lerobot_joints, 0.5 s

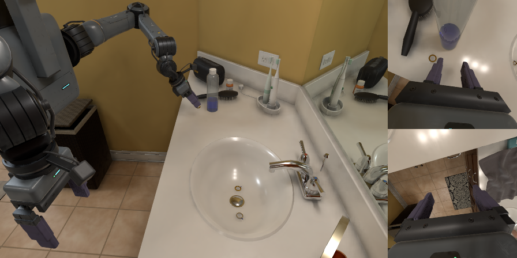R joints -8 130 19 130 -67 33 -35, 356 -352 1141, 1 0 -100, 3 -100 0, 94. L joints 111 72 -124 130 -66 -37 -17, 456 380 979, 52 20 -83, 36 -93 0, 44. Torso joints 428. Base. Camera 646 -572 1515, -17 80 -58, 98 19 -3
{"right_j1.pos": -8.1, "right_j2.pos": 129.8, "right_j3.pos": 18.7, "right_j4.pos": 130.0, "right_j5.pos": -66.5, "right_j6.pos": 33.5, "right_j7.pos": -35.0, "right_grip.pos": 100, "left_j1.pos": 111.2, "left_j2.pos": 71.9, "left_j3.pos": -123.8, "left_j4.pos": 129.7, "left_j5.pos": -66.3, "left_j6.pos": -36.6, "left_j7.pos": -16.6, "left_grip.pos": 47, "t1.pos": 428.3, "forward.pos": 0.0, "left.pos": 0.0, "turn_left.pos": 0.0}

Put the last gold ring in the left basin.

{"right_j1.pos": -8.1, "right_j2.pos": 129.9, "right_j3.pos": 18.7, "right_j4.pos": 129.9, "right_j5.pos": -66.6, "right_j6.pos": 33.6, "right_j7.pos": -35.0, "right_grip.pos": 100, "left_j1.pos": 110.2, "left_j2.pos": 82.2, "left_j3.pos": -121.0, "left_j4.pos": 125.0, "left_j5.pos": -63.9, "left_j6.pos": -35.0, "left_j7.pos": -28.3, "left_grip.pos": 47, "t1.pos": 427.7, "forward.pos": 0.0, "left.pos": 0.0, "turn_left.pos": 0.0}
